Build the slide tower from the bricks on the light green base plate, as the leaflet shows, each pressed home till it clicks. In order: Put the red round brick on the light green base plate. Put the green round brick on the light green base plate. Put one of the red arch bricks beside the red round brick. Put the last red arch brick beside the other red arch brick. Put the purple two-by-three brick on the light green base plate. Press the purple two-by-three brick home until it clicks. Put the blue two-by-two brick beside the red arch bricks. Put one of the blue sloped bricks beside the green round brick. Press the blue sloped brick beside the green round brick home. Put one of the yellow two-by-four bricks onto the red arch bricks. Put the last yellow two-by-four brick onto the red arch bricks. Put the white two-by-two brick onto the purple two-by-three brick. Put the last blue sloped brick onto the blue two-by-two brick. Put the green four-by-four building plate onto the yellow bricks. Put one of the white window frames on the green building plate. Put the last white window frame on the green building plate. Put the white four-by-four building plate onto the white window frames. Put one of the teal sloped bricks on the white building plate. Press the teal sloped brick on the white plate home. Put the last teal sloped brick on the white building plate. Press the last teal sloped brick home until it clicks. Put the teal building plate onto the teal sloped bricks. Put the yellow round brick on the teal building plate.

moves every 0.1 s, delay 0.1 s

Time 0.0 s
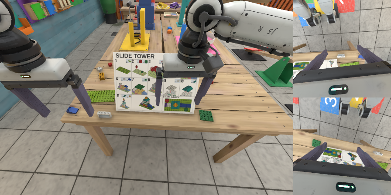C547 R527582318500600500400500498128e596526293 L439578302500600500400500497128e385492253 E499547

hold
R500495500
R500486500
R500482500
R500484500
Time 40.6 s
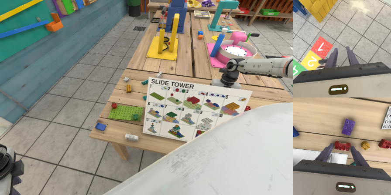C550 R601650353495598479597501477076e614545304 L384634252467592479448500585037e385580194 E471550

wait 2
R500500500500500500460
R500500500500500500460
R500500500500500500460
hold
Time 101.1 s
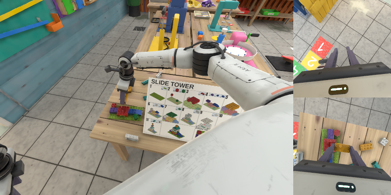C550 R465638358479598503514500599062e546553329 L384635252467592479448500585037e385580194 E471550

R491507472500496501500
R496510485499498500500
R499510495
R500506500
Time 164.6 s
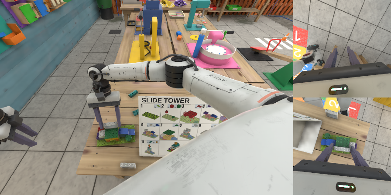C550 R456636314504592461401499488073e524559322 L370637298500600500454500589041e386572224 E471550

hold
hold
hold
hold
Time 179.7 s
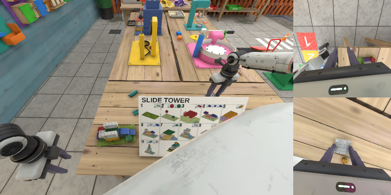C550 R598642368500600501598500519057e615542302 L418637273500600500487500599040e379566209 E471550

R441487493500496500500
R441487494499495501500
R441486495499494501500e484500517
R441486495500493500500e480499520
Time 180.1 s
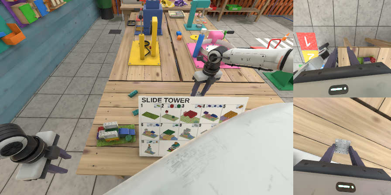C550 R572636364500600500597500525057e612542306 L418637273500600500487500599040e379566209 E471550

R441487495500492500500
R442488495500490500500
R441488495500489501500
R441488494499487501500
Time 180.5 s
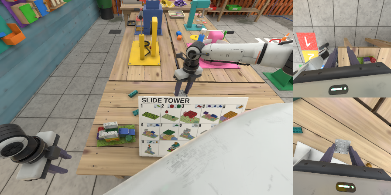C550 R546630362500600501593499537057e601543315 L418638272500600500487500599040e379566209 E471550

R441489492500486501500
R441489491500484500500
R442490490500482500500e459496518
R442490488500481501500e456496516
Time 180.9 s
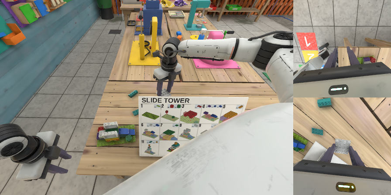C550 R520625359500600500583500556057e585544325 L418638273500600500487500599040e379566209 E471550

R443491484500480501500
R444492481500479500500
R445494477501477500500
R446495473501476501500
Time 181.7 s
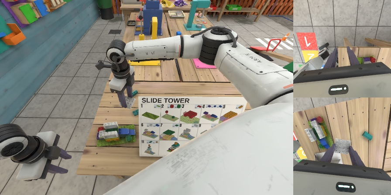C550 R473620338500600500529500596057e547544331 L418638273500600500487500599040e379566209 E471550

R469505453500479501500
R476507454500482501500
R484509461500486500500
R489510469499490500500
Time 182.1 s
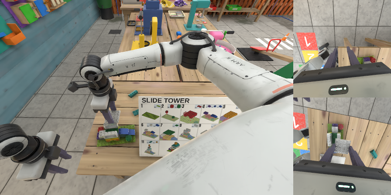C550 R459622318499600501497499600057e533546328 L418638273500600500487500599040e379566209 E471550

R495511482499495500500
R499511494
R500507500
hold
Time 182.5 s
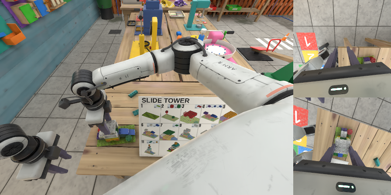C550 R456627309500600500487500599057e528548326 L418638273500600500487500599040e379566209 E471550

hold
hold
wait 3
R501502500
R502505501
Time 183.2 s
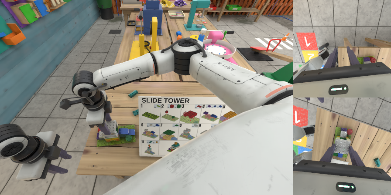C550 R456627309500600500487500599057e528549326 L418638273500600500487500599040e379566209 E471550

R501506501
R500506500
R502511499500499500500
R504517499
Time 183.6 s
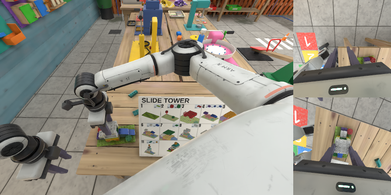C550 R456629310500600500487500599057e529550326 L418638273500600500487500599040e379566209 E471550

R504518499
hold
hold
R502508499
R501502499500500499510
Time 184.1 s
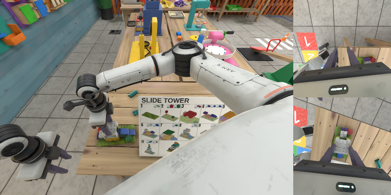C550 R456630310498600500487500599057e529551326 L418638273500600500487500599040e379567209 E471550

R501501500500500499505
hold
R501501499
hold
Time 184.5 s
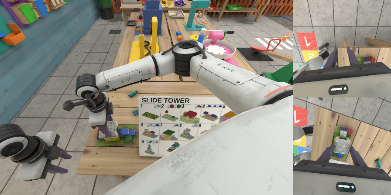C550 R457630310499600500487500599067e529550326 L418638273500600500487500599040e379566209 E471550

hold
hold
hold
R499496500
R500491503500501500500
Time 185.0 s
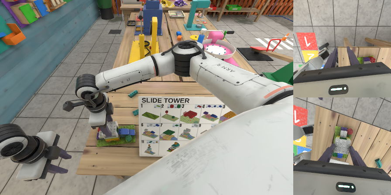C550 R457630309500600500487500599063e529550326 L418638273500600500487500599040e379566209 E471550

R503486514500505501500e509488505
R507484528500510502515e516488507
R511490544500515503500
R513497554499518505500
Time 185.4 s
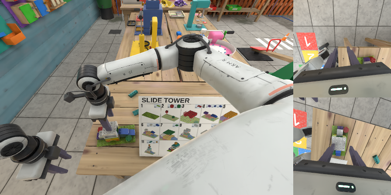C550 R458625316498600501495499600062e532546328 L418638273500600500487500599040e379566209 E471550

R514503558500520505500
R514506559501520505500
R514509558502520505500
R514511558502520504500
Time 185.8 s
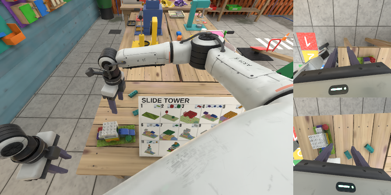C550 R464625341491600502524500597077e543547330 L418638273500600500487500599040e379566209 E471550

R514514558502520504500
R513516557503519504500
R513519553503518504500
R512521547503516503500
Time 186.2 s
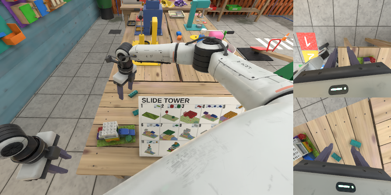C550 R470631366486599508552501586077e546551330 L418638273500600500487500599040e379566209 E471550

R508522536503512502500
R505522525502508502500
R502519512502504501500
R500514503
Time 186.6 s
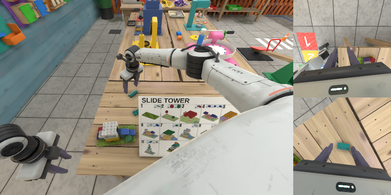C550 R474641383485598513567501574077e541556328 L418638273500600500487500599040e379566209 E471550

R499508500
hold
hold
hold
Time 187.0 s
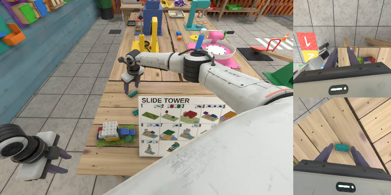C550 R474645383485598514568500573077e539558327 L418638273500600500487500599040e379566209 E471550

hold
R500507500
R501515500
R501518500
R501516500
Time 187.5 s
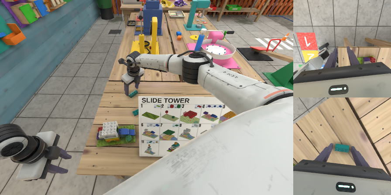C550 R475648383485598514568500573077e538559326 L418638273500600500487500599040e379566209 E471550

R500510500
R499504500
hold
hold
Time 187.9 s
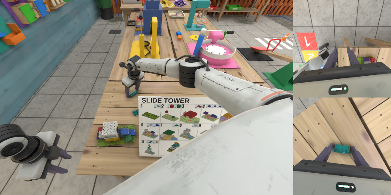C550 R475652384485598514568500573077e536562325 L418638273500600500487500599040e379566209 E471550

R500501500500500500460
R501501500500500500460
R500500500500500500460
hold
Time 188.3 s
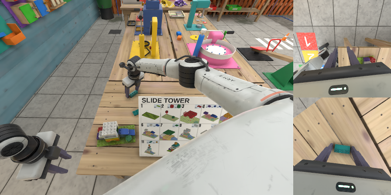C550 R475653383485598514568500573067e536562325 L418638273500600500487500599040e379566209 E471550

R500500500500500500490
R500500500500500500490
R500500500500500500490
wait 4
R499486496500499500500
R497471490500497500500
R493464477500492500500
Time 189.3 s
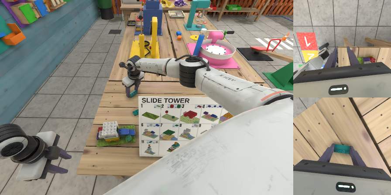C550 R474650383485598514568500574063e538561326 L418638272500600500487500599040e379566209 E471550

R488465463499488500500
R485468455499485500500
R484472450499483500500
R483477448499482500500
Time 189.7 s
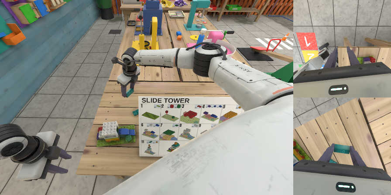C550 R470635369482598512555499584063e548553329 L418638273500600500487500599040e379566209 E471550

R482480447499482499500
R482483445499482499500
R481485444499481500500e491490501
R482487445499481500500e488493500
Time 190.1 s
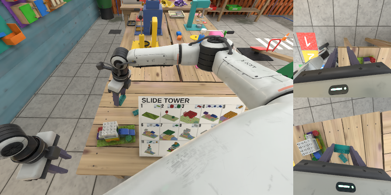C550 R462626345480598507530499595063e549549330 L418638273500600500487500599040e379566209 E471550

R482489445499481500500e485496499
R483493447499482500500
R485497453500484500500
R488504462500487500500
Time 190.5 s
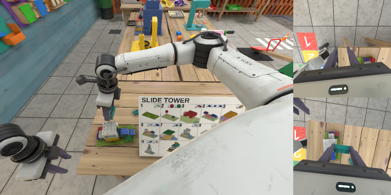C550 R455621321479598501502500600063e543546330 L418637273500600500487500599040e379566209 E471550

R491510472499491500500
R495512485499495500500
R498511496
R500507500
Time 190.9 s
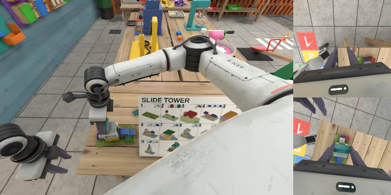C550 R451624309480598497487500599063e537548328 L418637273500600500487500599040e379566209 E471550

hold
hold
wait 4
R500502501
R500504501
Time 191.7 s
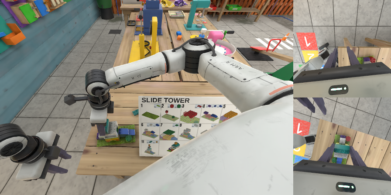C550 R451626309479598497487500599063e536549328 L418637273500600500487500599040e379566209 E471550

R500505500
R501506499
R503514499
R506524498
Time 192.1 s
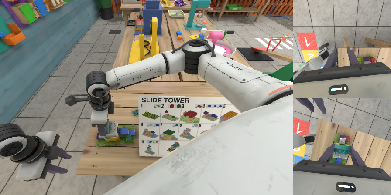C550 R450627309479598497487500599063e536550328 L418637273500600500487500599040e379566209 E471550

R506526498
R506521498
hold
hold
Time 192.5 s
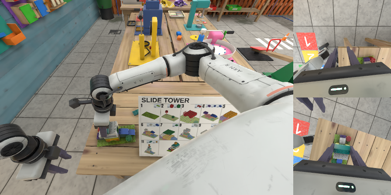C550 R451630309478597498487499599063e537552328 L418638273500600500487500599040e379566209 E471550

R505517499
R506520499
hold
hold
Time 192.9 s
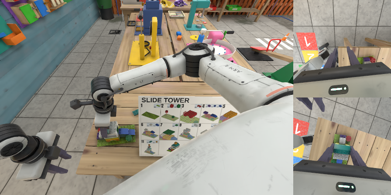C550 R451632309477597498487499599063e538553328 L418637273500600500487500599040e379566209 E471550

R505515499
hold
hold
R506517499
R506520499
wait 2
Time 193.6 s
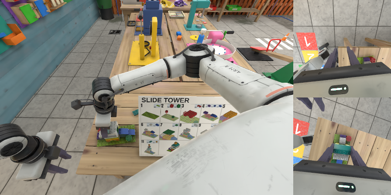C550 R451633309477597498487499599063e538553328 L418637273500600500487500599040e379566209 E471550

R506516498
hold
R506515499
R504509499
R503503499499500497510
R502501499499500498506
hold
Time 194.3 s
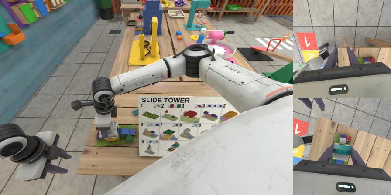C550 R452633309478597498487499599063e538553328 L418637273500600500487500599040e379566209 E471550

hold
hold
R500500500500500499500
hold
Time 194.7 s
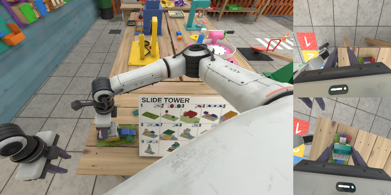C550 R452633308479598497487500599069e538553328 L418637273500600500487500599040e379566209 E471550

hold
hold
R498480501
R496462501
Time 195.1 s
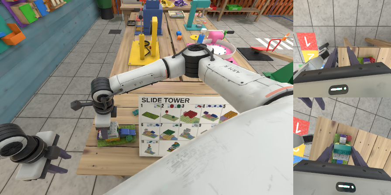C550 R452632308480598497487500599069e537553328 L418637273500600500487500599040e379566209 E471550

R497471501
R499492500500500499475
R500501500501500494500
R501502499501500489500
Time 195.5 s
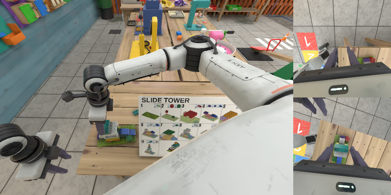C550 R451622309481598498487500599069e537548328 L418637272500600500487500599040e379566209 E471550

R501502498502500486500
R501501499502500487500
R501501500501500492500
hold
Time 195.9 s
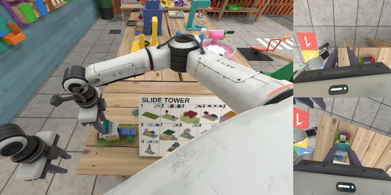C550 R451623308499600500487500599044e525546325 L418637273500600500487500599040e379566209 E471550

hold
R500500500500500501495
hold
R500500500500500500500
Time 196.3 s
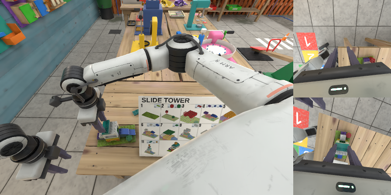C550 R451623308500600500487500599044e524545325 L418637273500600500487500599040e379566209 E471550

hold
hold
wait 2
R500502500
R500506500
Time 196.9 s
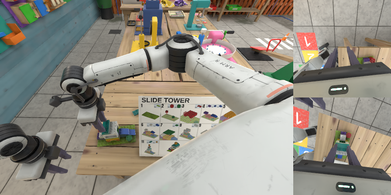C550 R451623308500600500487500599039e524545325 L418637273500600500487500599040e379566209 E471550

R503515499
R505522498
R505524498
hold
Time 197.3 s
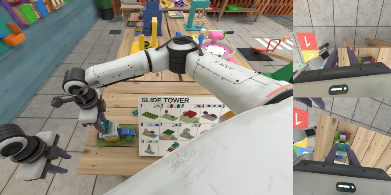C550 R451624309498600501487499599039e524547325 L418637273500600500487500599040e378566210 E471550

R506524498
hold
R505522498 L497499500
R503512499 L487493497
R501501503 L475487492
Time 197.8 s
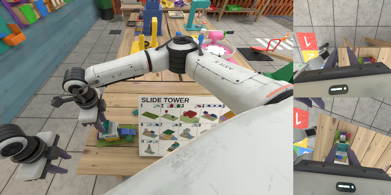C550 R451624309499600500487500599039e524546325 L418637273500600500487500599040e378566209 E471550

R501491520 L462484485
R502482540 L453485481
R503483552 L453489481
R503491558 L457494483
